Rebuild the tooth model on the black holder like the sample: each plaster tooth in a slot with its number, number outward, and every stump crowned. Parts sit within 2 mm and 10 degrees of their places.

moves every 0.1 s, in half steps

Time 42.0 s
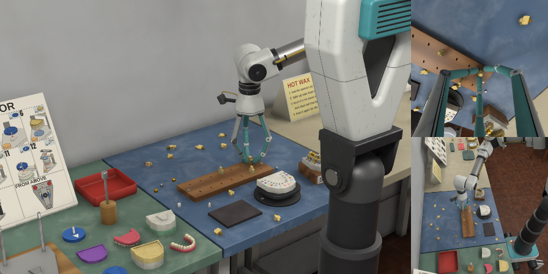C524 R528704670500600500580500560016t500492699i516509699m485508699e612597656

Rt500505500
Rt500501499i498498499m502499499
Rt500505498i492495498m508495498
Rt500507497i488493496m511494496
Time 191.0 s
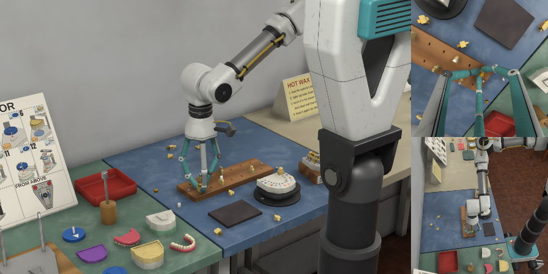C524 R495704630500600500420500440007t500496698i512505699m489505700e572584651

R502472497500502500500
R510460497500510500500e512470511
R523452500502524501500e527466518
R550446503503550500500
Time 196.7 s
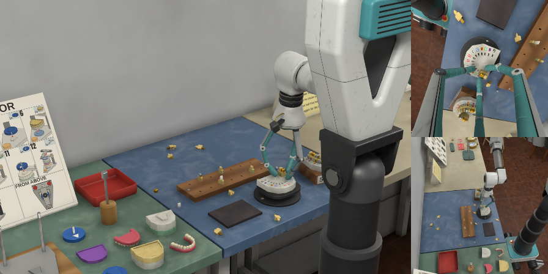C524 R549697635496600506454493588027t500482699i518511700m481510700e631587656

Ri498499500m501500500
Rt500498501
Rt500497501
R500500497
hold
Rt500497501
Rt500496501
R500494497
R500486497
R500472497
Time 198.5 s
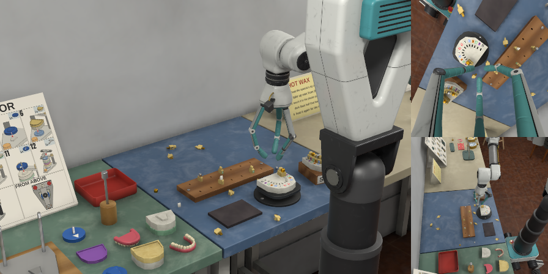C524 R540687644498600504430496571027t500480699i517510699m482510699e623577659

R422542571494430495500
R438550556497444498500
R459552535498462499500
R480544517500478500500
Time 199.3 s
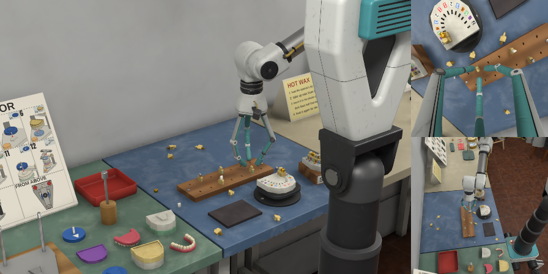C524 R528698655500600500408500540027t500480699i517510699m482510699e609581659

hold
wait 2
R501510496e496504499
R501522496e491510498
R501528496e491510498
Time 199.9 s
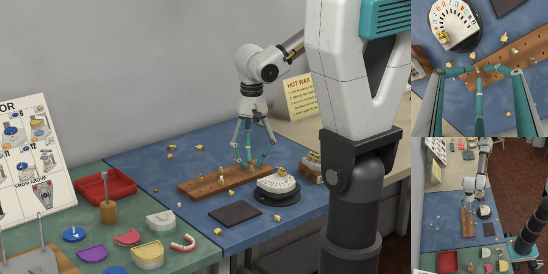C524 R529700655500600500408500540027t500480699i517510699m482510699e608581659

R500526497e497514498
R500520497
R500514497
hold
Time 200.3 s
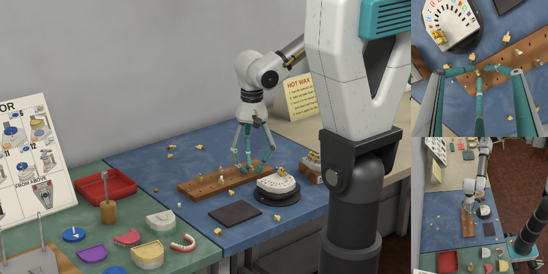C524 R529704655500600500408500540027t500480699i517510699m482510699e607584659

hold
R500500497
Rt500502500i498499500m502499500
Rt500504500i496498500m504497500
Rt500504500i496498500m504498500
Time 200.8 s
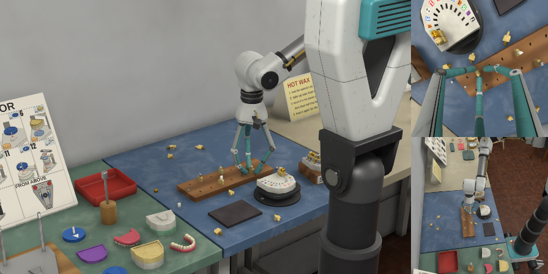C524 R529704655500600500408500540021t500483699i514508699m485509699e607584659

Rt500504500i496497500m504498500
Rt500504500i496497500m504498500
Rt500504500i496498500m504497500
Rt500499500i495498500m500499500
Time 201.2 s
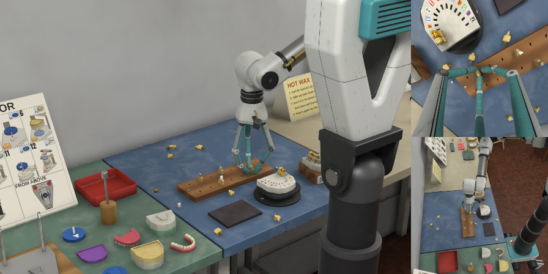C524 R529704655500600500408500540013t500486700i509505699m487508700e607584659

Ri496498500
Ri496497500m500500499
Ri496497500
Rt500503499i498499499m504498499
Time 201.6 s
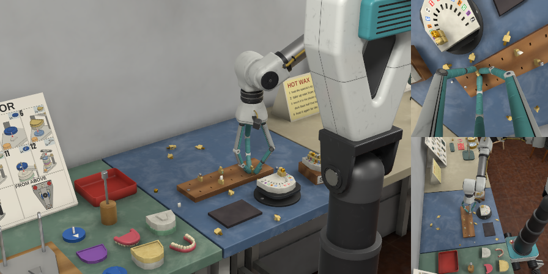C524 R529704655500600500408500540011t500484700i504502700m487508699e607584659

Rt500507498i493497497m510494497
Rt500508498i493496496
Rm508494497
Rt500506498
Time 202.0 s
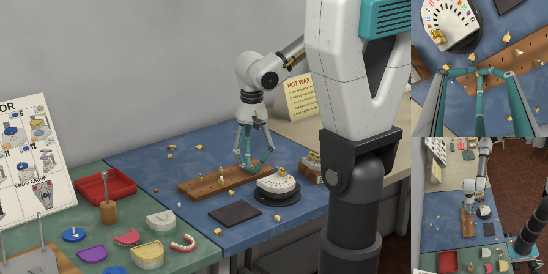C524 R529704655500600500408500540006t500486699i502501698m490508699e607584659

Ri495497498m507493497
Rt500505499i497498499m505494498
Rm505493498
hold
R500496497t500505498
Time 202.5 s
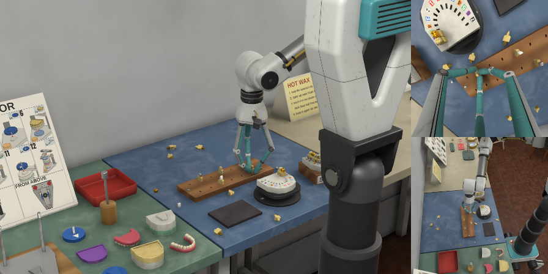C524 R529704655500600500408500540007t500486700i502501698m489507699e607584659

R500492497
R500484497
R500476497
R500466497t500506498m506493497
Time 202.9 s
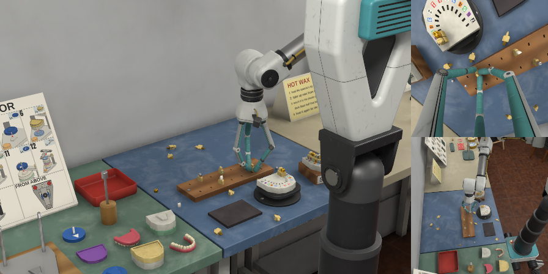C524 R529703655500600500408500540007t500486699i502501698m489507699e608583659

R500456497
R502436494500494500500i497497498m507492496
R508416489500482500500e522450507
R520402477500464500500t500507498e535440506
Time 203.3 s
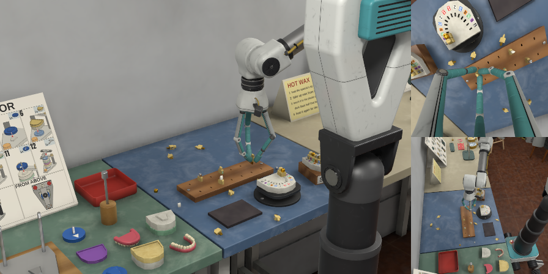C524 R529694655500600500407500537007t500486699i503501698m490507699e610578660

R533398462503442500500i496498499m506492497e546434505
R547410450503424500500e554444501
R554430441504410498500t500508498m507491497e558452499
R558450436504404498500i495497498e552466497
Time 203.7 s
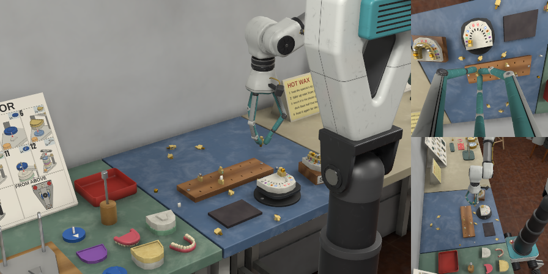C524 R535679648499600502400499499006t500486699i502501698m490507699e619568660

R559466434504402498500t500508497e551474495
R559482434504404498500m508491496e548482496
R558504436504404498500e549510491
R552534444505414496500e543538492
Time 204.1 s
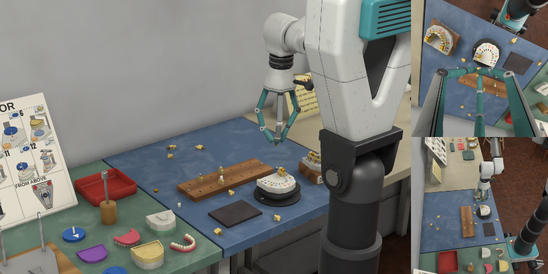C524 R544675639498600504412500452006t500486699i502501698m489507699e626565659

R539564457504430498500e529562492
R526578472502452497500e519572492
R513578482501474498500e513566492
R506556489e508548493
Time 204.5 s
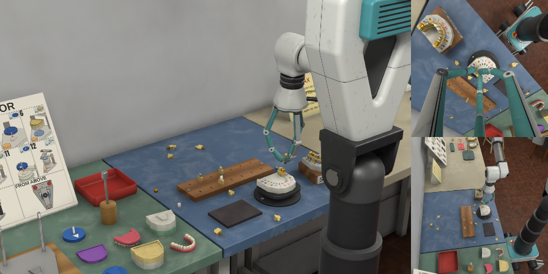C524 R550686632498600505437503422006t500486699i502501698m489507699e629576658

R502532494
hold
hold
hold
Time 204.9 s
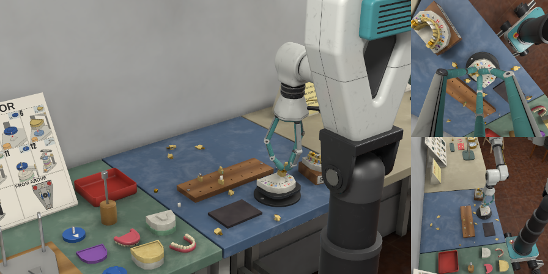C524 R551691632498600505438503421006t500486699i502501698m489507699e629579658

hold
Ri497498499m508490496
hold
hold
R498506499503500500500
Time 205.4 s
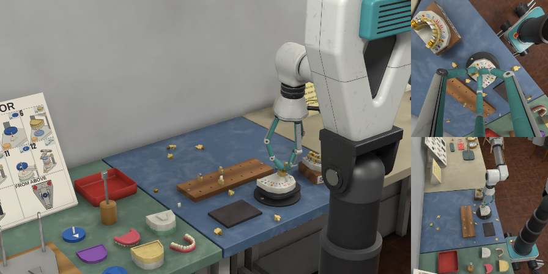C524 R551691632498600505438503421006t500486699i502501698m489507699e629579658

R496514499
R496518499503500500500
R498516499503500500500
R498510499
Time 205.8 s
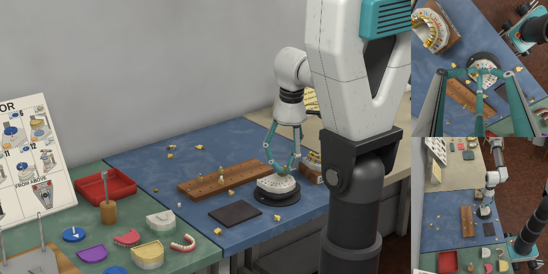C524 R550694632498600507438504421006t500486699i502501698m489507699e627581658

R499506502
R498504503
R499504502
hold
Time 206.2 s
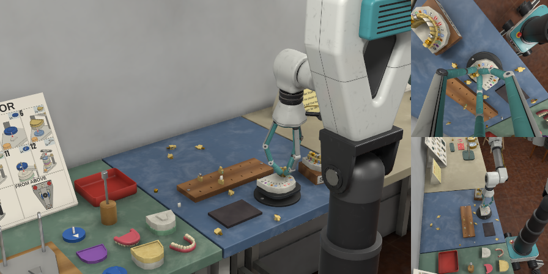C524 R550695633498600507438504421006t500486699i502501698m489507699e627582658

R500502497
hold
hold
hold
hold
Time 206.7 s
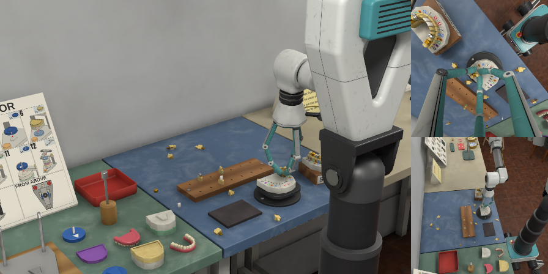C524 R550695633498600507438504421006t500486699i502501698m490507699e627582658

hold
R500498497
R500494497
R498494496
hold
R498498496
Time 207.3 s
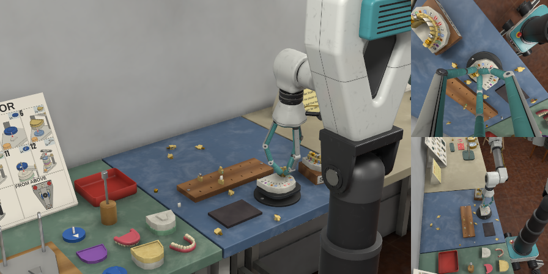C524 R550695633498600507438504421006t500486699i502501699m489507699e627582658

R498502496
hold
R500502497
R500502497
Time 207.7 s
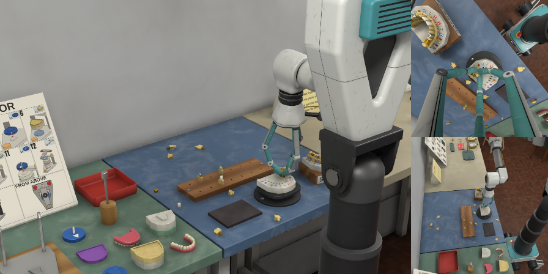C524 R550695633498600507438504421006t500486699i502501699m490507699e627582658

hold
hold
hold
hold
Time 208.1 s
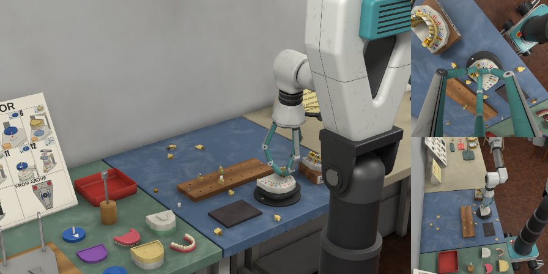C524 R550695633498600507438505421006t500486699i502501698m490507699e627582658

R500498497
R500494497
R500494500
hold
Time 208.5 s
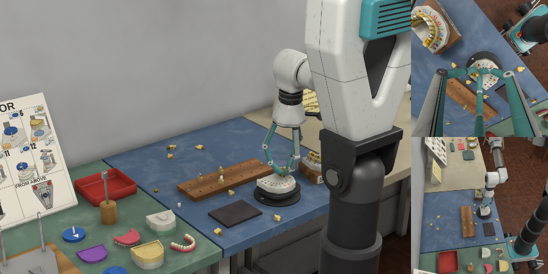C524 R550695633498600507438504421006t500486699i502501699m490507699e627582658

R500498500
R501500498
R501502498
R501504498i496497498
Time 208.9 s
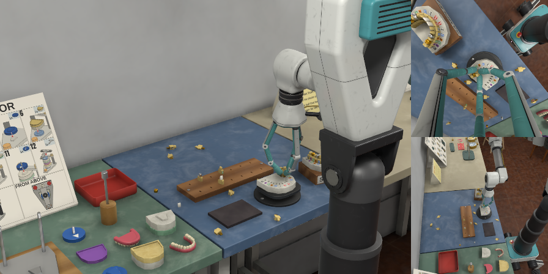C524 R550695633498600507438504421006t500486699i502501699m490507699e627582658

hold
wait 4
R500498497
R500494497
hold
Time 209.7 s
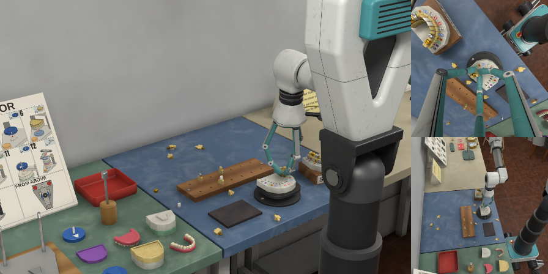C524 R550695633498600507438504421006t500486699i502501698m490507699e627582658

R502496497
hold
R501500496
R500502497
